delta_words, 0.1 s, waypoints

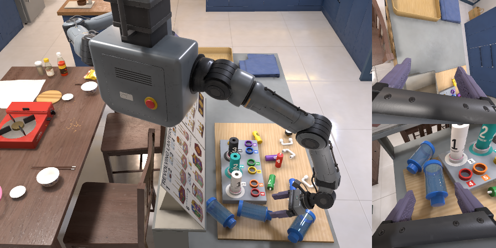R 339 1183 848, -79 56 24, 29 0 96, 84. L -96 846 1639, 54 76 35, 83 -43 -34, 94. Base. Camera 1304, -2 65 76, 100 2 0

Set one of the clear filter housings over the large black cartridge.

R left 12 down 23 away 4 tipaway 0 L right 0 B500500500
